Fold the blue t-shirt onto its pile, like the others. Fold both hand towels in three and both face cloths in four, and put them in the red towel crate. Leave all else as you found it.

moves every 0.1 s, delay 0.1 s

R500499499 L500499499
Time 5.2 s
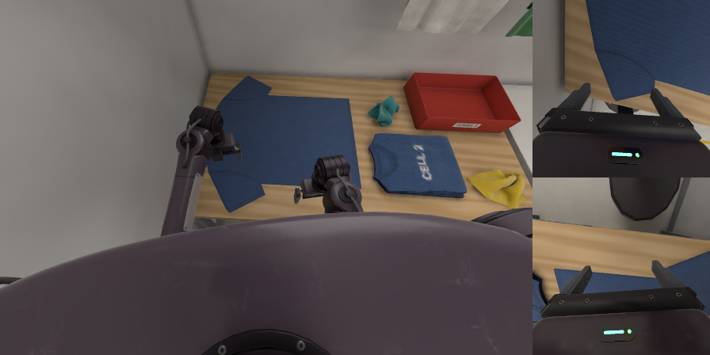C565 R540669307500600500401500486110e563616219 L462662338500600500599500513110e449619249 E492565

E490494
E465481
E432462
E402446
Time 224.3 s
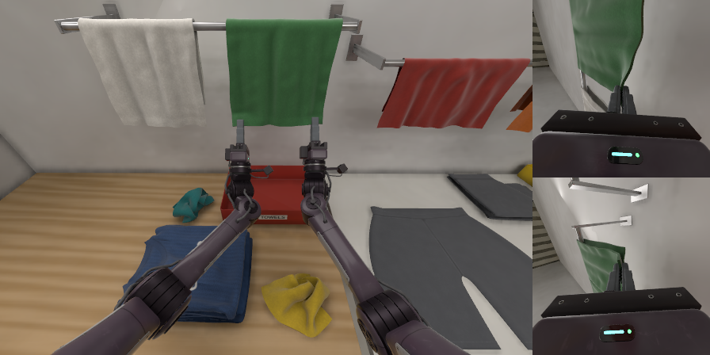C540 R538569401501428569500569572003e557613278 L481571401500428569500569572003e450606285 E500540

R500492476484500500500 L500489477484501500500e463513484
R500491476485500500500 L500486477485501500500
R501489477486500500500 L499483477486500500500
R500487477486499500500 L500482477486500500500
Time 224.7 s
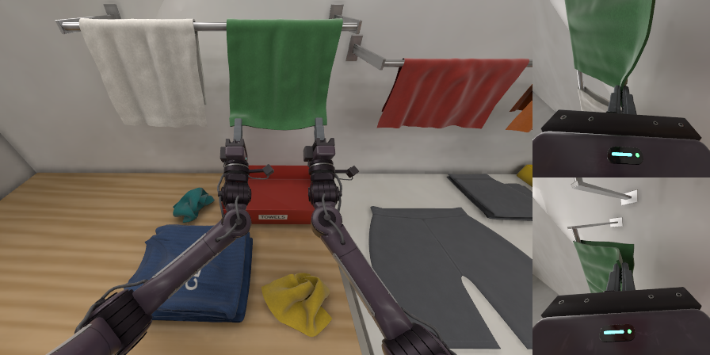C540 R539565391501446584500584554003e567620266 L481566392500446584501584554003e432613279 E500540

R500483477487500500500 L500480477487500500500
R500479476488500500500 L500478477488500500500
R500475476489500500500 L499475476489500500500
R500472476489500500500 L499472476490500500500
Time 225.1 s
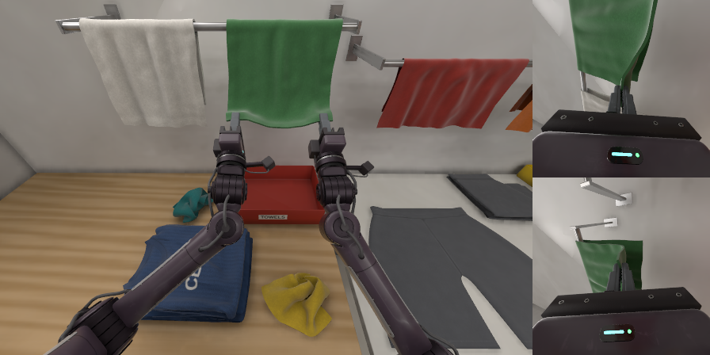C540 R538558381501464593500593536003e571622261 L481557382501464593500593536003e426614275 E500540

R500471477490500500500 L500471477491500500500
R500471479492500500500 L501472478492500500500
R500476483494500500500 L500478483494500500500
R500484488496500500500 L500485489496500500500
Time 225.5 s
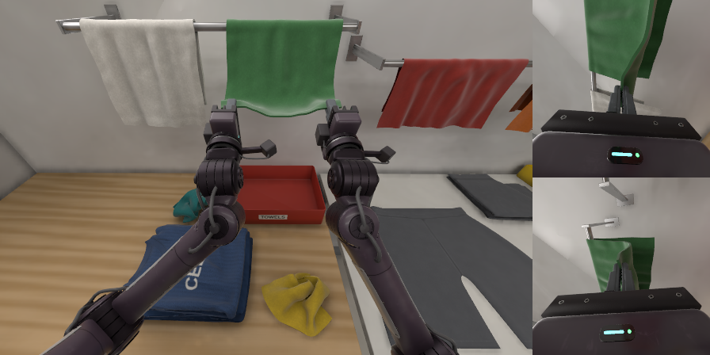C540 R538545372500477597500597523003e570621264 L481545372501476597500597524003e428612278 E500540

R499491494 L500492494
hold
L500498498
R500499498 L500499498
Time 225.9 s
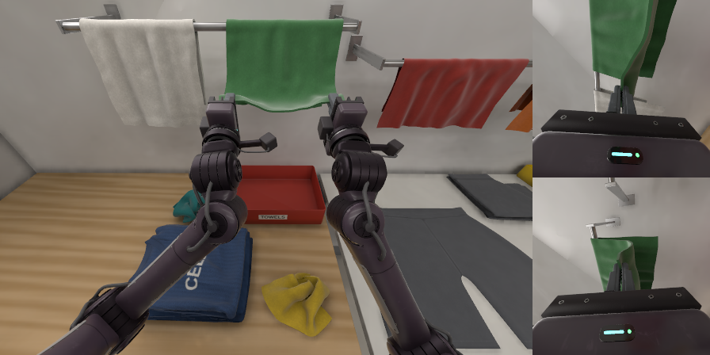C540 R538542370500479598500598521003e569620266 L481542370501479598500598521003e430611280 E500540

hold
L500500498499500500500
hold
R500499500
hold
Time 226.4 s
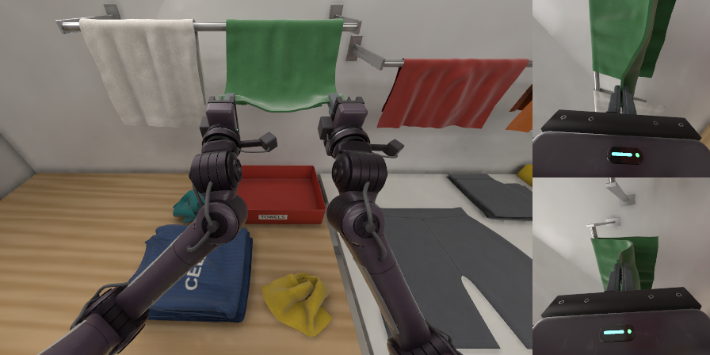C540 R538542370500479598500598521003e569620266 L481542370501480598500598520003e431611280 E500540

hold
hold
L500498498
R500496499e500496501 L500495499e498495501
R500490499e500489501 L500489499e498489501
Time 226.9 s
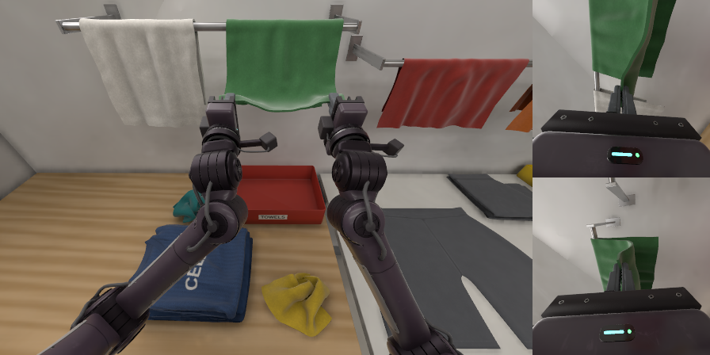C540 R539542370500479598500598521003e569620266 L481542370501479598500598521003e431611280 E500540

R500483498e500483501 L499484498e499483500
R499478498e499479502 L499478498e500480501
R499473498e498477505 L500474498e502477503
R500475498e498477505 L500475498e502478503
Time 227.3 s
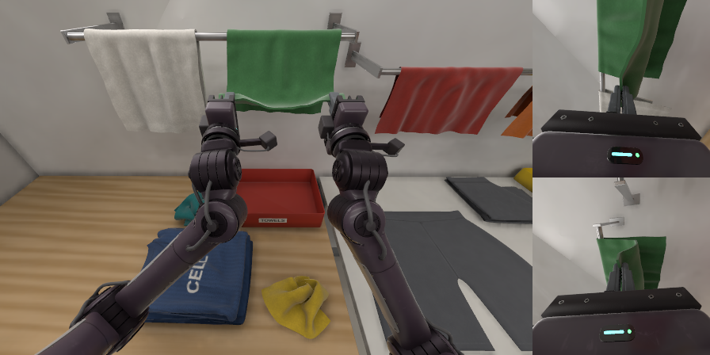C540 R539542370500479598500598521003e569620267 L480541370501479598500598521003e430610281 E500540

R500480499e499480501 L500480499e501480500
R500479499e499479501 L500479499e501480500
R500478498e499479502 L500478498e500479500
R499480498e500480501 L500480498e499480500
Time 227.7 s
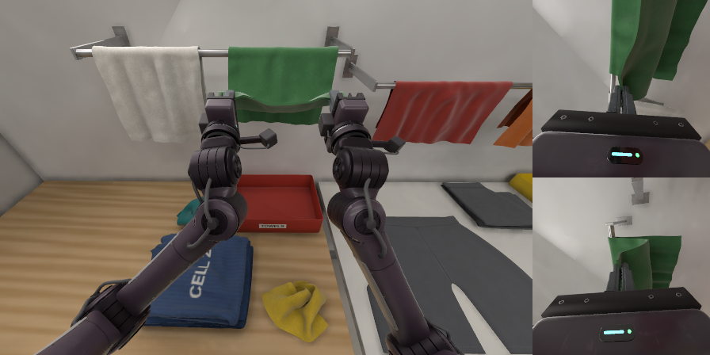C540 R539540370501479598500598521003e569619268 L481540370501480598500598520003e431610281 E500540

R499481498e500480501 L500481498e500481500
R500481499e499480501 L500480498e500481500
R500480499e499480501 L500480498e500481500
R500480498e499480501 L500480498e500480500
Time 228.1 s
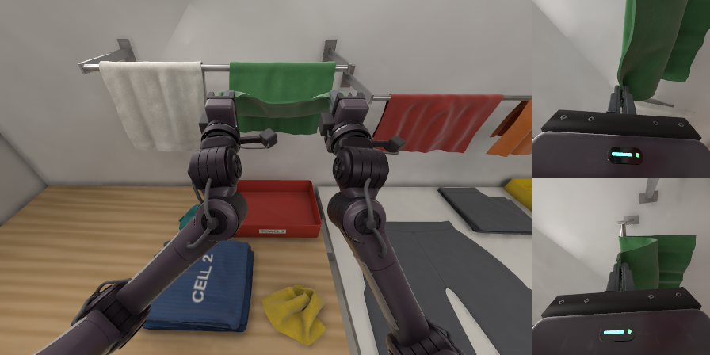C540 R539540370501479598500598521003e569619268 L481540370501479598500598521003e431610281 E500540

R499480498e500480501 L500480498e500480500
R499480498e499480501 L500480498e500480500
R500481498e499480500 L499481499e500481499
R500484498e501481498 L499484499e498482497
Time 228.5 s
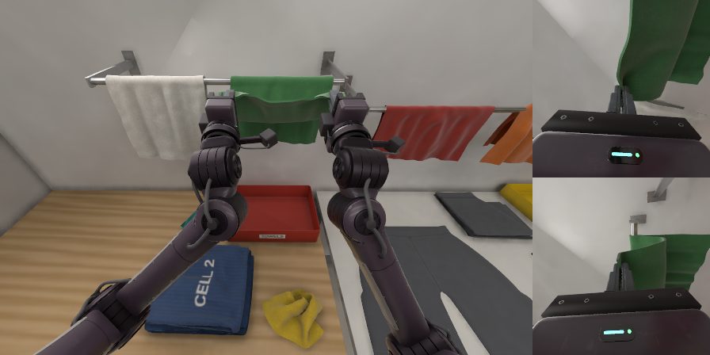C540 R538541370500479598500598521003e569619268 L481540370501479598500598521003e431610281 E500540

R500490498e501486497 L500490498e498487497
hold
hold
hold
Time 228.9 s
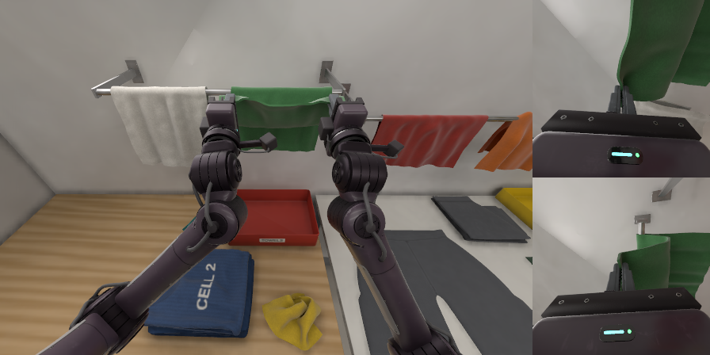C540 R539543370501479598500598521003e569620266 L481542370501480598500598520003e430611280 E500540

hold
R499499499
hold
hold
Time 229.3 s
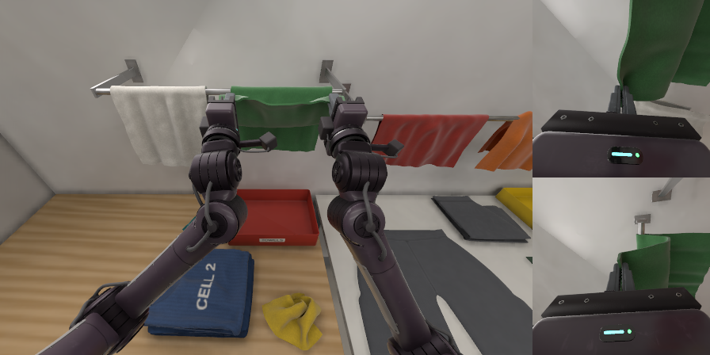C540 R539542370500479598500598521003e569620266 L481542370501480598500598520003e430611280 E500540

hold
B496500500
B487500500
B474500500
B462500500
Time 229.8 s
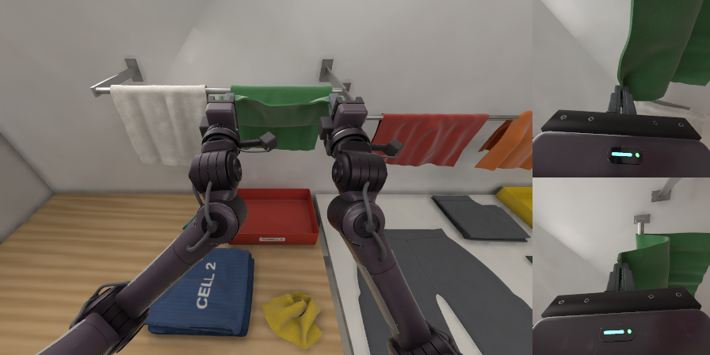C540 R539543370500479598500598521003e569620264 L481543370501480598500598520003e430611278 E500540

R500495489500500500500 B452500500
B444500500
B440500500
B439500500
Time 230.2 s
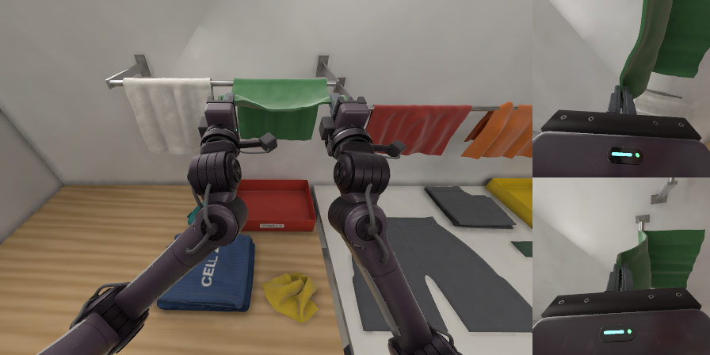C540 R539542369500479598500598521003e569620265 L481542369501479598500598521003e430611279 E500540

B440500500
B444500500
B451500501
B460500501
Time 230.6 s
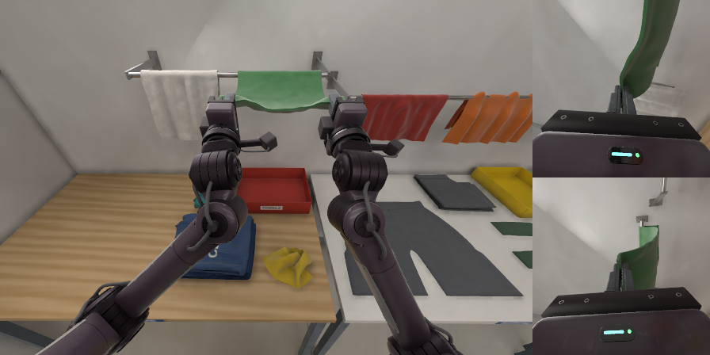C540 R539542370500479598500598521003e569620267 L481542370501479598500598521003e430611281 E500540

B471500500
B483500500
hold
hold
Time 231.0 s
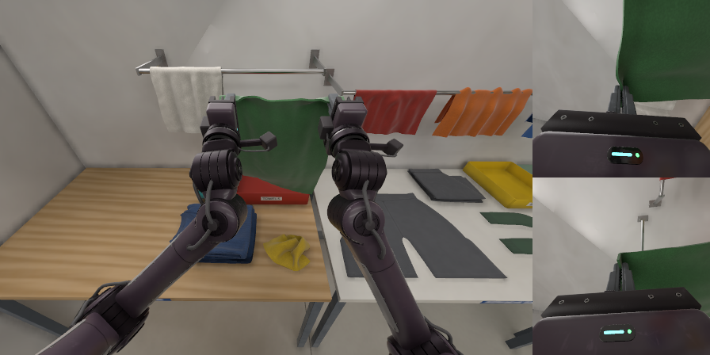C540 R539542371500479598500598521003e569620269 L481542372501479598500598521003e430611283 E500540

hold
hold
hold
hold
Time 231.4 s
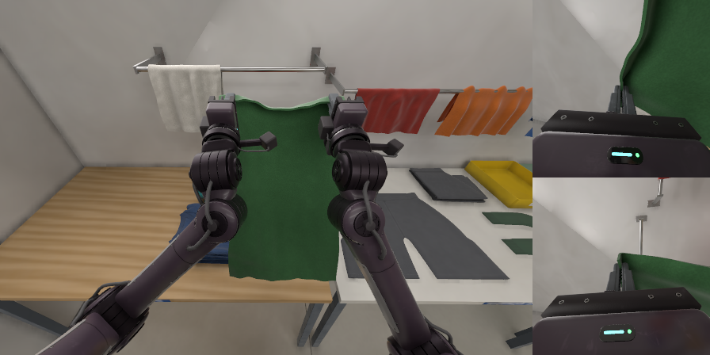C540 R539543370500480598500598520003e569620265 L481543370501480598500598520003e430611279 E500540

hold
hold
hold
hold
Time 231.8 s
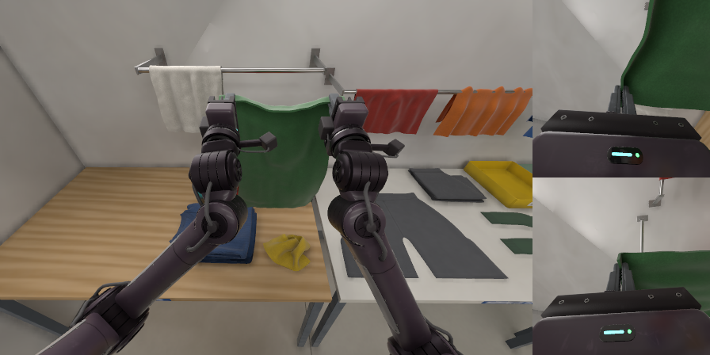C540 R539542370500479598500598521003e569620267 L481542370501479598500598521003e430611281 E500540

hold
hold
hold
hold
